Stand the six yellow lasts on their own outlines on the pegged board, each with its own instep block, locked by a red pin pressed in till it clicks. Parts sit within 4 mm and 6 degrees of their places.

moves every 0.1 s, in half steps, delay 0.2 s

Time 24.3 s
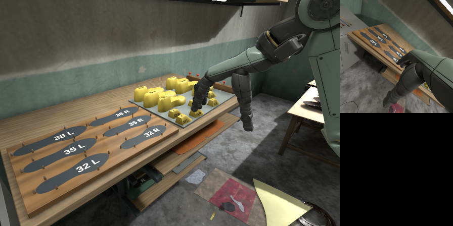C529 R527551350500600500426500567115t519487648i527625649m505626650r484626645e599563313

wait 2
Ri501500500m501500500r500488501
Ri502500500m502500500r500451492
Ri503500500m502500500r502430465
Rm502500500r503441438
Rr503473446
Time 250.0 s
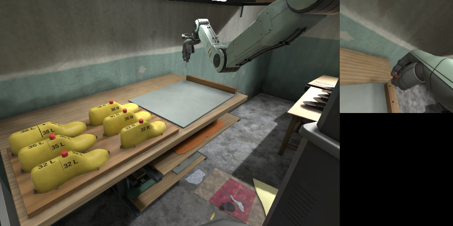C529 R523565561497599515476485596003t520546648i531566650m508570649r487551568e556545447

R416502393497490500500
R415502392497490500500
R414502394497490500500
R414502394497490500500
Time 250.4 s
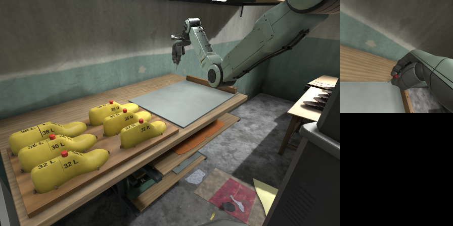C529 R505564537496599514470485594003t520546648i531566650m508570649r487552568e549556434

R414502394497490500500
R416502393497490500500
R416502393499490498500
R414504394499488498500
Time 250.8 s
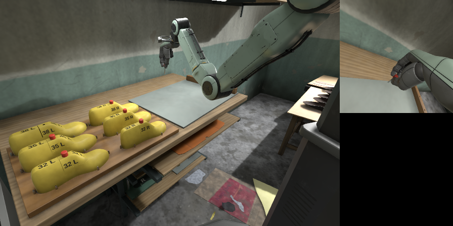C529 R487564514495599514464485592003t520546648i531566650m508570649r487552568e543563422

R414504394497490500500
R416502393497490500500
R416500393498490501500
R417500395498490501500
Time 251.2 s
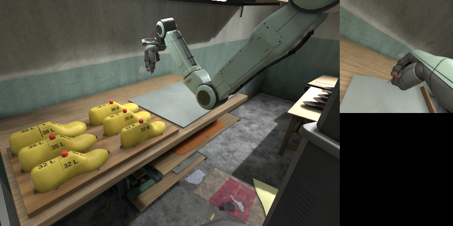C529 R468565491494599513457486589003t520546648i531566650m508570649r487552568e536566410

R417500395499490498500
R417500395499490498500
R418500396498490501500
R418500396498490501500
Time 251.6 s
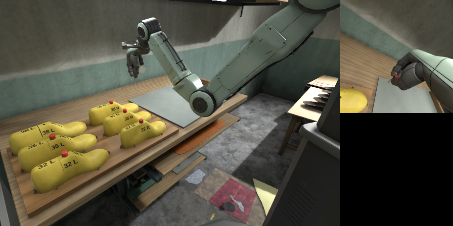C529 R450565468494599513450486586003t520546648i531566650m508570649r487552568e528567400

R418500396498490501500
R418500396500490500500
R418500396500490500500
R417500395498490501500
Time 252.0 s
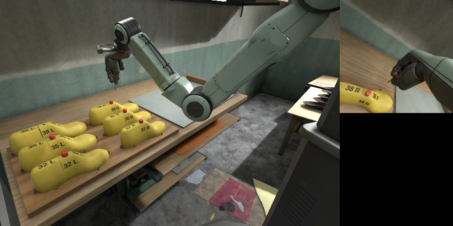C529 R432565445492599512444486582003t520546648i531566650m508570649r487552568e520565390

R416498396498490501500
R418500396500490500500
R418500396498490501500
R418500396498490501500
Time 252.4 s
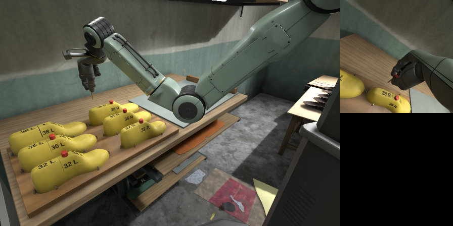C529 R413565422492599512438486578003t520546648i531566650m508570649r487552568e511560381

R418498396500490503500
R426500403500490503500
R439504419500492500500
R453510440498494501500
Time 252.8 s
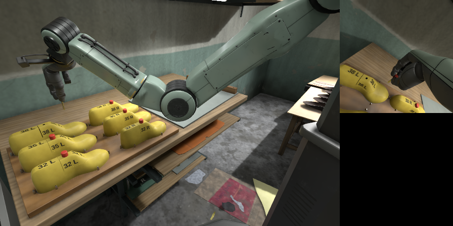C529 R395565399491599511433486573003t520546648i531566650m508570649r487552568e501552371

R468514462500496503500
R482514481
R495510494498498501500
R500504500
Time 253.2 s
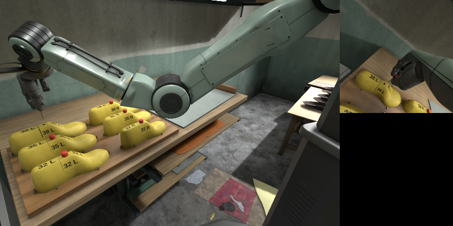C529 R388568389491599511431486571003t520545648i531566650m508570649r487552568e497547366

hold
R500500500
hold
Rt504523491i497489495
hold
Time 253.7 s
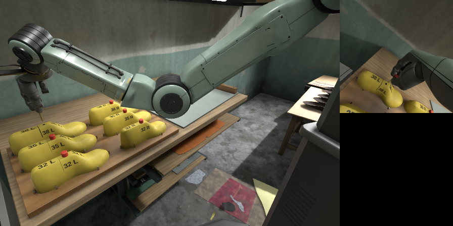C529 R387569389490599510431486571003t520545648i531566650m508570649r487552568e497547366

hold
hold
R500508500499500496500
R499514498499500493500
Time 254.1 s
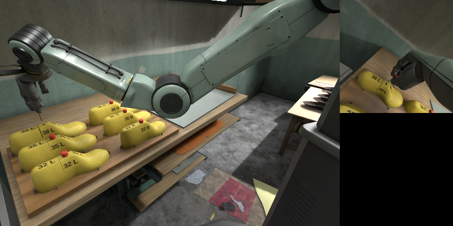C529 R387569389490599510431486571003t520545648i531566649m508570649r487552568e497547367

R499516498
R499518498
R500524500
R499526498
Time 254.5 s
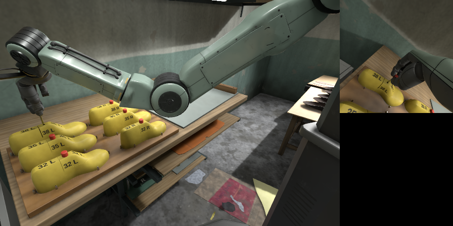C529 R387572389494599510430489571003t520545648i531566649m508570649r487552568e497547366

R499530498
R500530500500500500500
R503532500
R501532502
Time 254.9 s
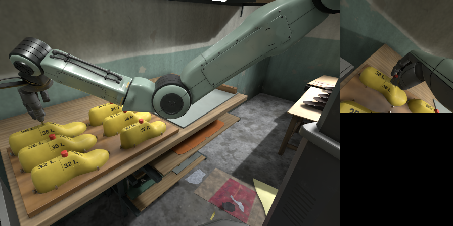C529 R387578388493599510430489571003t520545648i531566649m508569649r487552568e498548366

R501528502
hold
hold
hold
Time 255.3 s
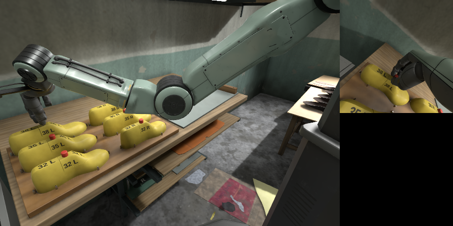C529 R387581388493599510430488571003t520545648i531566649m508569649r487552568e498549366

R503504500t502517494i498492497m499491496
R500500500t501506498i499497499m500497499
Rt500499500i500501500m501500500
R500496500m500501500
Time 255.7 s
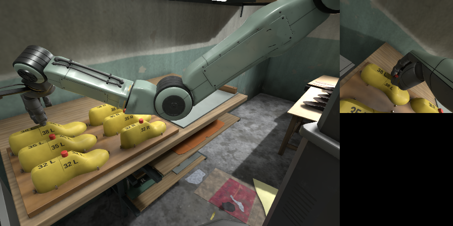C529 R387581388493599510430489571004t520545648i531567649m508570649r487552568e498549366

R501480502i500501500
R497464505t500499500m500501500
R483468521t500498499i500502499m500502499
R473486531t500493500i500508500m500507500r500498503
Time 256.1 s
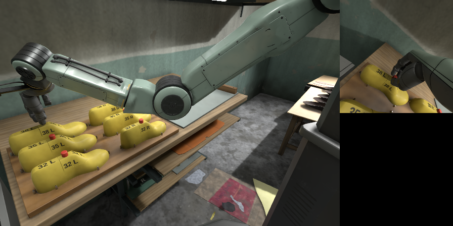C529 R387577389493599510430489571007t520543648i532568650m508571649r487552568e497547367

R479506524t499491500i500510500m500508500r500497507
R491522512i499507501m500505501r500497508
R502528499t499495501i499503501r500499507
R508534497t499495501r500499505
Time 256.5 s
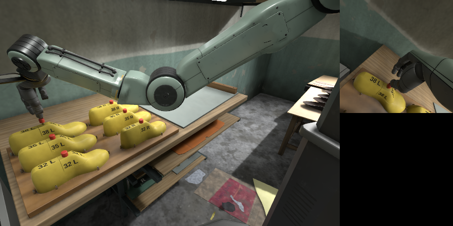C529 R382576394493599509430489571022t520537648i531577649m508579649r487549574e494543369

Rr500500503
Rt499493502
R502516499r500500501
Rt499492502i500501500
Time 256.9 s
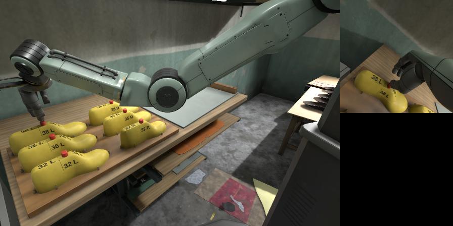C529 R383578393493599509430489571022t520537648i531578650m508579650r487549579e495544369

R502514499t499490502i500502500m500501500
R502496499t498485502i500506500m500505500
R503472498t498479501i500508500m500508500
R508438491t499480500i500510500m500510500
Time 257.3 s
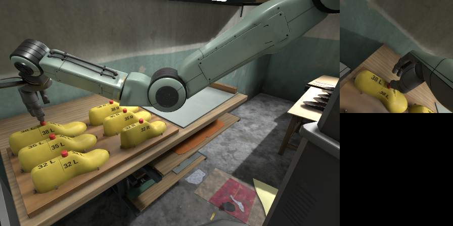C529 R383578393494599509430489571030t519532649i531581650m508581650r487548580e495544369

R517416479t501491499i500511500m500511500
R534426456t501498499i500509499m500509500
R552448434t501502500i500505500
R561470419500500497500i500502500
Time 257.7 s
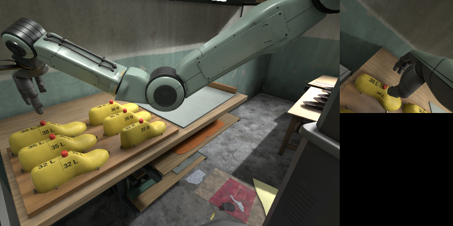C529 R387563388493599509430488571060t519515649i531594650m508594650r487548580e494543366

R564482417
R563488418
R556490428
R542494447
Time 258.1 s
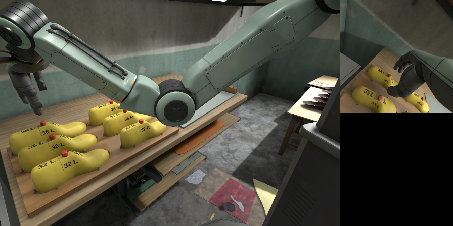C529 R400558371493599510430488571060t519516649i531596650m508596650r487548580e501550357

R530498464
R517498479
R507498489
R503500495
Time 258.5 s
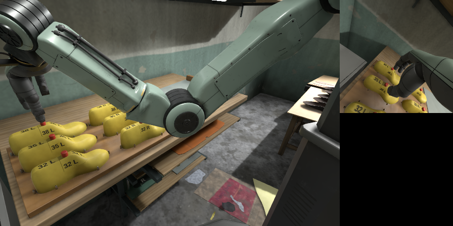C529 R407557362493599510430488571060t519516649i531596650m508596650r487548580e504553353

R502500499
hold
hold
hold
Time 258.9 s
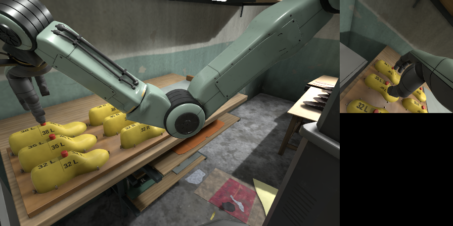C529 R407556361494599510430489571060t519516649i531596650m508596650r487548580e504553352

hold
hold
hold
hold
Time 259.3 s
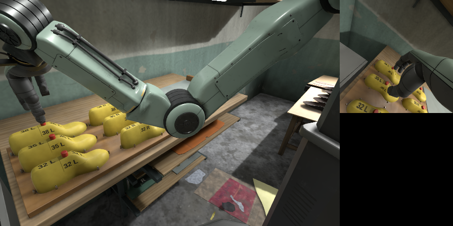C529 R407557361494599510430489571060t519516649i531596650m508596650r487548580e504553352

hold
hold
hold
hold
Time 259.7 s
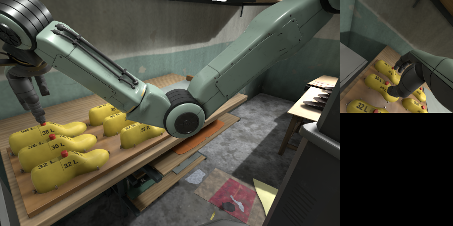C529 R407557361494599510430489571060t519516649i531596650m508596650r487548580e504553352

done
